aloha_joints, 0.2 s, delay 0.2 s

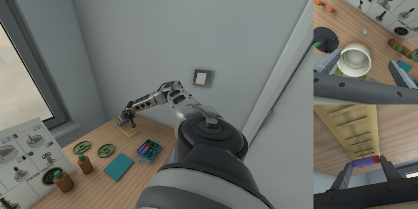R joints 86 68 -118 70 -100 28 -145, 540 -546 851, 54 -17 -83, 33 95 2, 64. L joints 106 10 -98 72 -74 90 -111, 494 15 1061, 0 0 -100, 15 -99 0, 110. Torso joints 432. Base. Camera 77 -83 1333, 36 -80 -48, -91 -40 0
[1.844, 0.181, -1.707, 1.256, -1.287, 1.574, -1.933, 1.00, 1.494, 1.182, -2.058, 1.220, -1.750, 0.489, -2.537, 0.58, 0.432, 0.000, 0.000, 0.000]

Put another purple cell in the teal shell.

[1.844, 0.181, -1.707, 1.257, -1.287, 1.574, -1.932, 1.00, 1.572, 1.317, -2.013, 1.437, -1.816, 0.684, -2.069, 0.47, 0.432, 0.000, 0.000, 0.000]
